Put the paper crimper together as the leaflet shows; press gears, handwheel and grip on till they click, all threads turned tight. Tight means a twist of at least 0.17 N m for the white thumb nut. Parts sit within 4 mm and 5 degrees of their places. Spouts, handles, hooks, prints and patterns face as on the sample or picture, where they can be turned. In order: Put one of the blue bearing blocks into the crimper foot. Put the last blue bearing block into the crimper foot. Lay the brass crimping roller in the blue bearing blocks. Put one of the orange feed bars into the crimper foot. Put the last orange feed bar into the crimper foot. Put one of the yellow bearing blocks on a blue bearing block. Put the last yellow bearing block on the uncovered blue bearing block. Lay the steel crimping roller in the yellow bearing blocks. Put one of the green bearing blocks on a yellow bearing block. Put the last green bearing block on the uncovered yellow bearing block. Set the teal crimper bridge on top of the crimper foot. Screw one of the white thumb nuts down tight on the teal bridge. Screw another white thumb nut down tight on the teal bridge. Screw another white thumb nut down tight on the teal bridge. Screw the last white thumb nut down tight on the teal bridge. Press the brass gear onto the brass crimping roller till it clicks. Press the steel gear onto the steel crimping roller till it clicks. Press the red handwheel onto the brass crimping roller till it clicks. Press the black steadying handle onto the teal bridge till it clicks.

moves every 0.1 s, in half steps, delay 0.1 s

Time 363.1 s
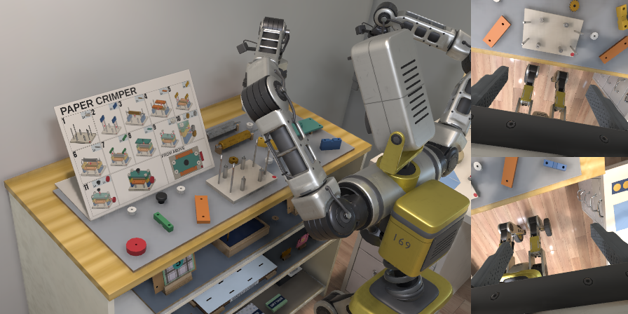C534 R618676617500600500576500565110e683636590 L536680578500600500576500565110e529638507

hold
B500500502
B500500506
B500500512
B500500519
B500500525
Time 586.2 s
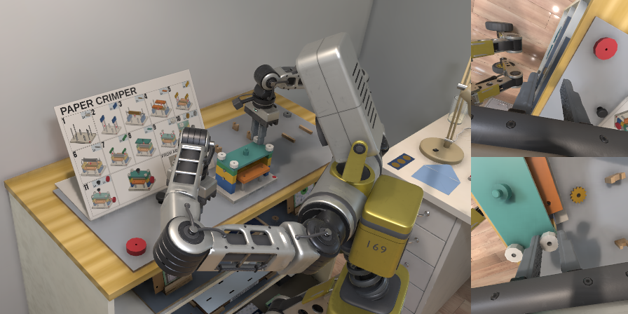C534 R540725602500600500441500581032e608677624 L493715495500600500418500557033e491669423

R500500500500412500500
R499500497500392500500
R500500500500390500500
R500500500502390501500
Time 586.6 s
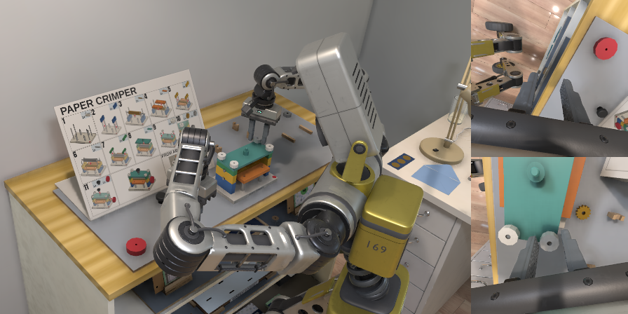C534 R540725602500600500401500510033e608678624 L493715495500600500418500557033e491669423

R500500500502390501500
R500500500500390500500e500500500
R499500502500390500500
R500500500499390502500
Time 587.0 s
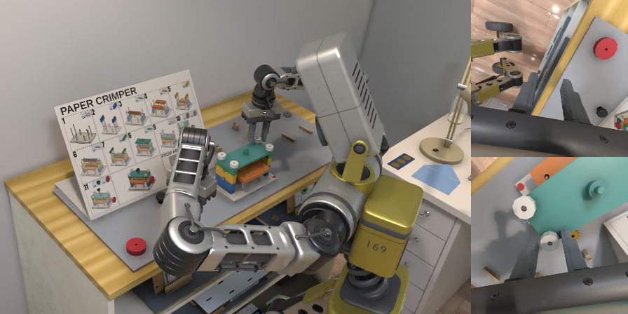C534 R540725602500600500419500442033e608678624 L493715495500600500418500557033e491669423

R500500500500390500500
R500500500500390500500e500498500
R500500500500390500500
R500500500500390500500
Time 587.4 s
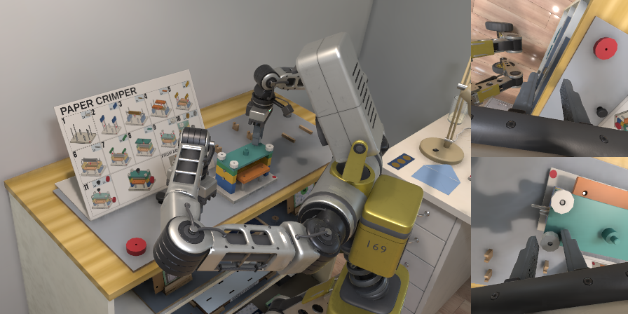C534 R540725602500600500488500401033e608679624 L493715495500600500418500557033e491669423

R500500500500390500500
R500500500499390502500
R502500501500390500500e504498500
R500500500500390500500
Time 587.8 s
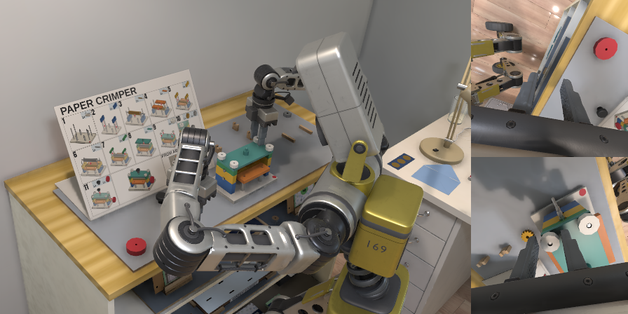C534 R540725602500600500565500424033e608680624 L493716495500600500418500557033e491669423

R498498499500390500500
R500500500500390500500
R500502500500390500500
R500500500500390500500e502500501
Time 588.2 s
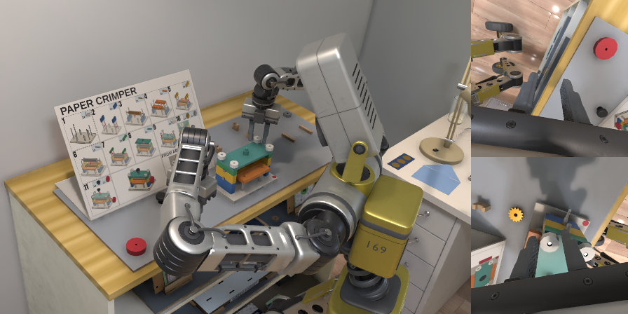C534 R540725602500600500600500497033e608681624 L493715495500600500418500557033e491669423

R500500500499388502500
R500500500499388502500
R500500500500390500500
R500500500502390501500
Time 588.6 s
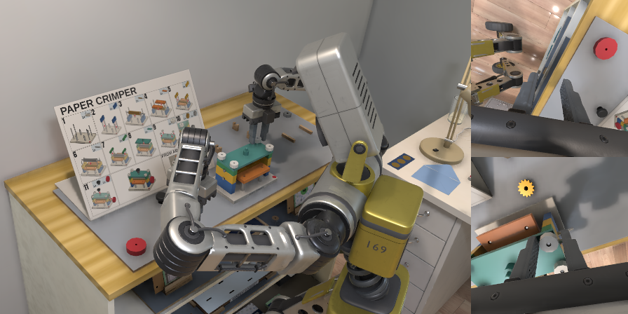C534 R540725602500600499569501572033e608682624 L493715495500600500418500557033e491669423

R500500500502390501500e500498500
R500500500500390500500
R500500500500398500500
R500500500500436500500
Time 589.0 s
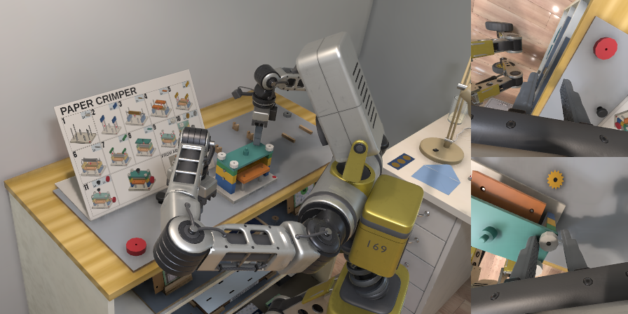C534 R540725602500600500490500600033e608682624 L493716495500600500418500557033e491669423

R500500500500484500467
R500500500500542500500
R499500502501588498500e498492499
R499500502501608498500
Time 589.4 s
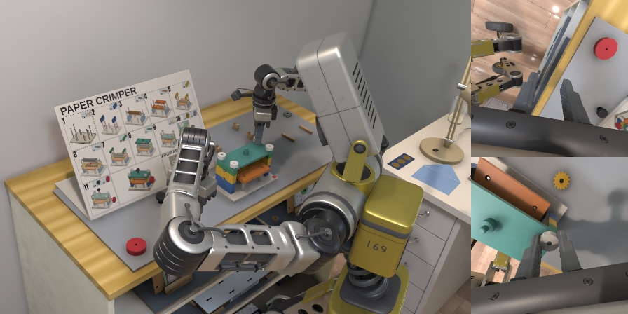C534 R540725602500600499519501598023e607682624 L493715495500600500418500557033e491669423

R499500502500612500500
R499500502500612500500
R501500503500612500500
R501500503500612500500e501492498
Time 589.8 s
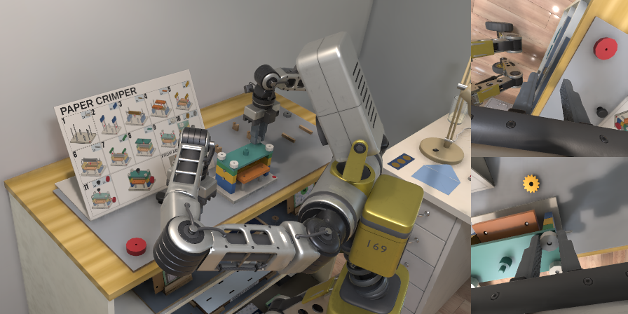C534 R540725602499600500585501553023e608682624 L493715495500600500418500557033e491669423

R501500503501612498500
R501500503501612498500
R501500503500612500500
R501500503498612499500e503494499
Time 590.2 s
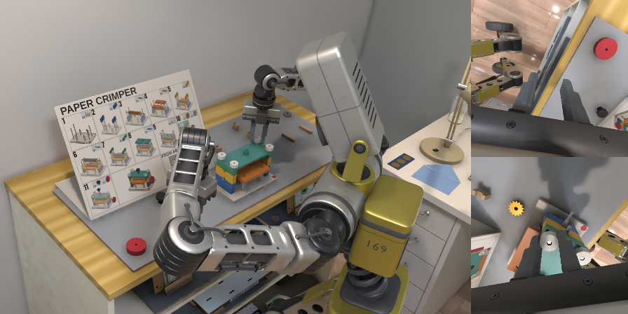C534 R539725602499600500596501472023e608681624 L493715495500600500418500557033e491669423

R501500503498614499500
R501500503498614499500
R501500503498612499500
R501500503498612499500
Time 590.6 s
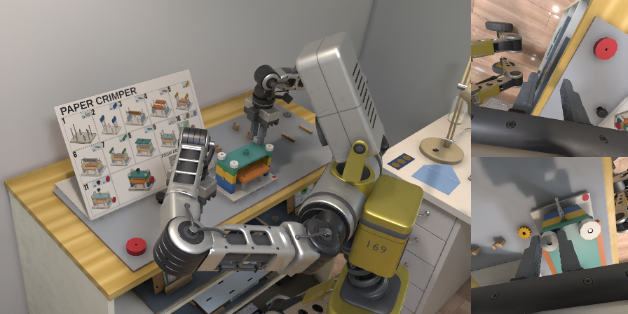C534 R539725602499600500544501410023e608680624 L493715495500600500418500557033e491669423

R501500503498612499500e503492499
R502500501498612499500
R502500501498612499500
R502500501498612499500
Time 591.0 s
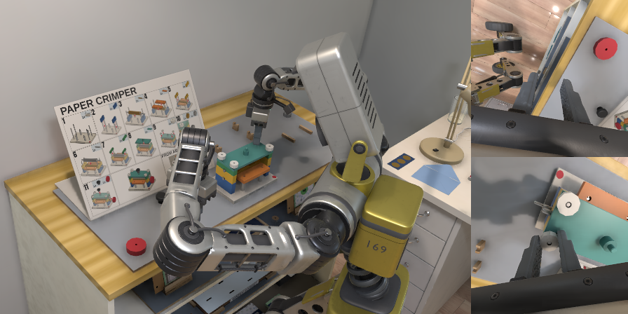C534 R539725602500600501463501407023e608679624 L493715495500600500418500557033e491669423

R502500501498612499500
R502500501497612501500e505490498
R502500501497610501500
R502500501497610501500
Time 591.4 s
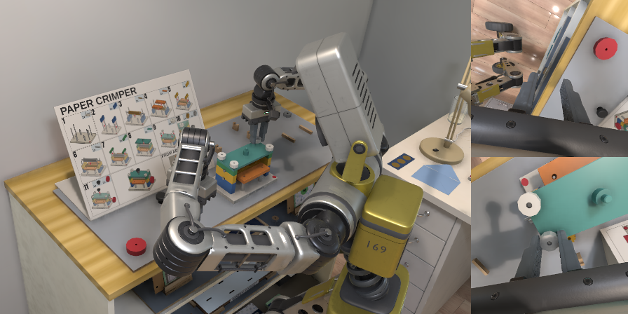C534 R539725602500600501403501475023e608678624 L493716495500600500418500557033e491669423

R502500501497612501500
R502500501497612501500
R500500500499610502500
R500500500499610502500e504496500
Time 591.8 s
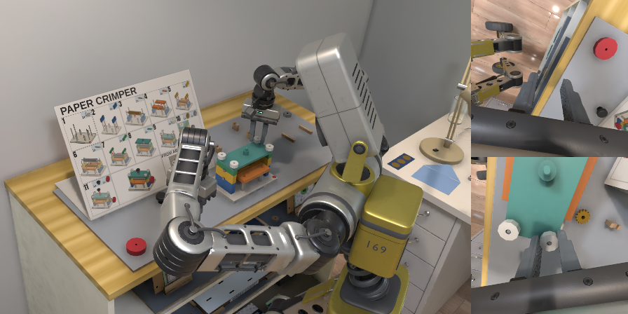C534 R540725602501600500416500555023e608678624 L493715495500600500418500557033e491669423

R500500500499604502500
R500500500499566502500
hold
hold
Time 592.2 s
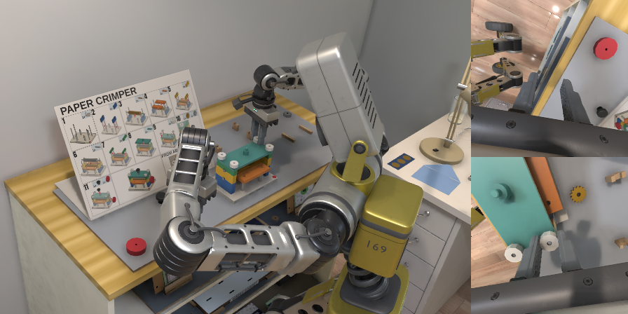C534 R540725602500600500444500583023e608677624 L493715495500600500418500557033e491669423

hold
R499500502499454502510
R499500502499408502509e504498500
R500500500499390502500
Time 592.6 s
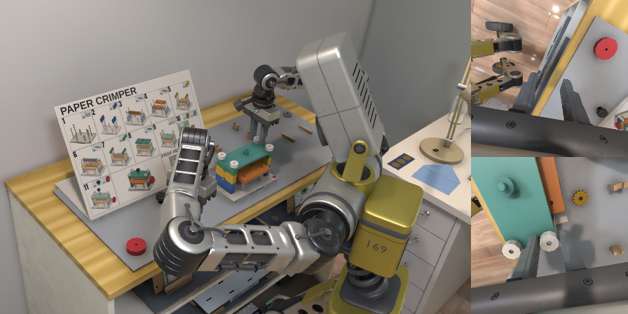C534 R540725602500600500414500551032e608677624 L493716495500600500418500557033e491669423

R501500498501390503500
R500502500502390501500
R500500500500390500500
R500500500500388500500
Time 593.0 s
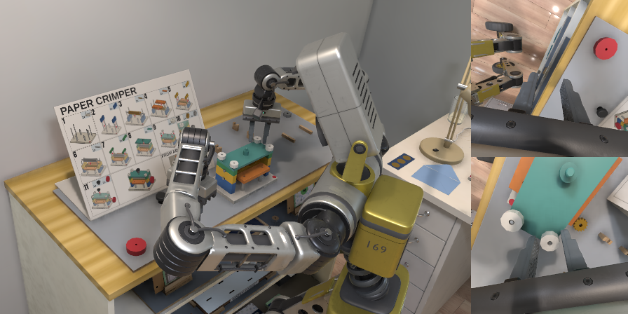C534 R540725602500600500404500471032e608678624 L493715495500600500418500557033e491669423

R500500500500388500500e500498500
R500500500500390500500
R500500500500390500500
R500500500500390500500
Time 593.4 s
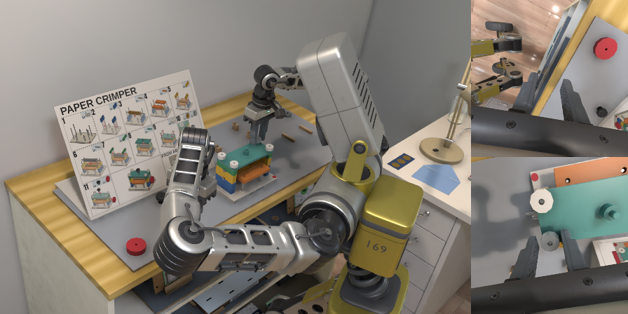C534 R540725602500600500448500414032e608679624 L493715495500600500418500557033e491669423

R500500500499390502500
R500500500499390502500e504498500
R500500500502390501500
R498498499502388501500
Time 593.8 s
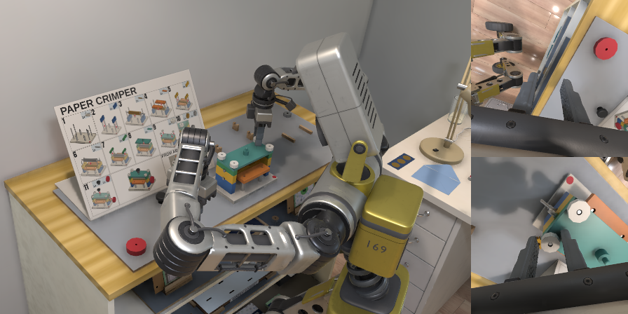C534 R540725602500600500528500404032e608679624 L493716495500600500418500557033e491669423

R500500500500388500500
R500500500500390500500
R500500500500390500500
R500500500500390500500e500498500
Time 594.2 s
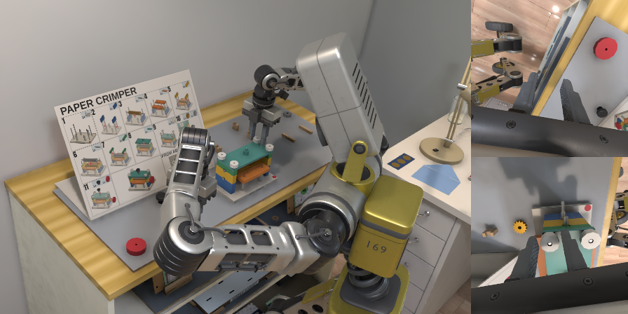C534 R540725602500600500590500457032e608681624 L493715495500600500418500557033e491669423

R500502500500390500500
R500500500500390500500
R502500501500390500500
R500500500500390500500
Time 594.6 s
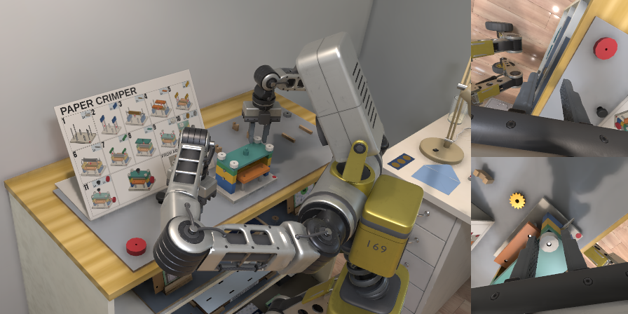C534 R540725602500600500593500537032e608681624 L493715495500600500418500557033e491669423

R500500500500388500500e500500500
R499500502500388500500
R500500500500390500500
R500500500500390500500
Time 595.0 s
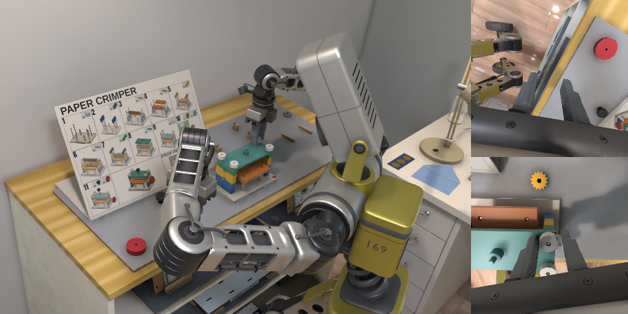C534 R540725602500600500525500597032e607682624 L493715495500600500418500557033e491669423

R500500500502396501500e498498499
R500500500500436500500
R500500500500486500468
R500500500500542500500
